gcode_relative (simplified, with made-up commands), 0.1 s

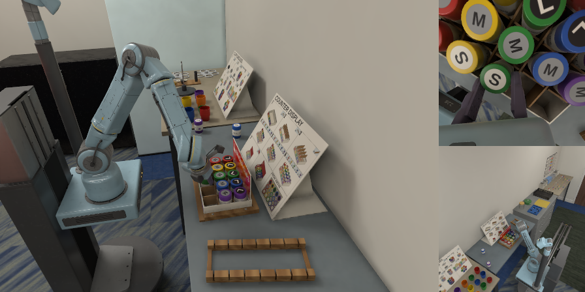R 464 -175 65, 30 29 -91, 71 -70 2, 41. Base. Camera 388 -971 694, 12 84 -52, 98 -17 -4

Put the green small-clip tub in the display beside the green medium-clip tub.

G91 G1 X-0.2 Y-0.2 Z-0.3 A0.0 B0.0 C0.0 S52.5
